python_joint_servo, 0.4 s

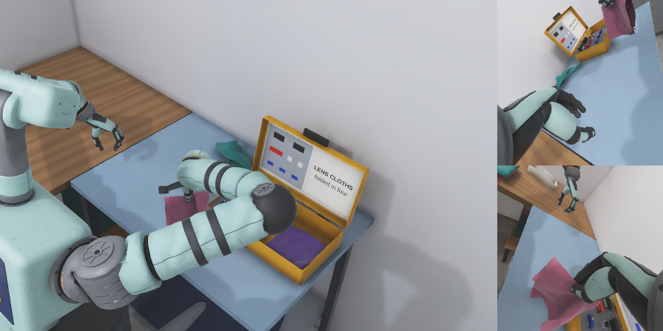R joints 109 61 -100 124 79 -43 60, 440 -46 966, 0 1 -100, 62 78 1, 0, tips 12 34 103, 16 46 104, 4 47 104. L joints 62 95 -70 113 116 -38 -4, 461 317 912, -5 -6 -100, -77 64 0, 29, tips 12 -19 104, 18 -60 105, 3 -60 105. Torso joints 226. Base. Camera -219 -754 1910, 60 47 -65, 65 -76 6
right.servo_j([1.904, 1.058, -1.748, 2.164, 1.378, -0.745, 1.055])
right.gripper.move(0.000)
right.move_thumb(0.012, 0.034, 0.103)
right.move_index(0.016, 0.046, 0.104)
right.move_middle(0.004, 0.047, 0.104)
left.servo_j([1.087, 1.665, -1.221, 1.978, 2.024, -0.672, -0.078])
left.gripper.move(0.029)
left.move_thumb(0.012, -0.019, 0.104)
left.move_index(0.018, -0.060, 0.105)
left.move_middle(0.003, -0.060, 0.105)
torso.move(0.226)
base.move(0.000, 0.000, 0.000)

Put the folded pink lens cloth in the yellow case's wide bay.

right.servo_j([1.873, 1.235, -1.767, 2.262, 1.288, -0.851, 1.275])
right.gripper.move(0.001)
right.move_thumb(0.015, 0.052, 0.094)
right.move_index(0.017, 0.034, 0.099)
right.move_middle(0.004, 0.042, 0.102)
left.servo_j([1.087, 1.665, -1.221, 1.978, 2.023, -0.672, -0.077])
left.move_thumb(0.013, -0.019, 0.104)
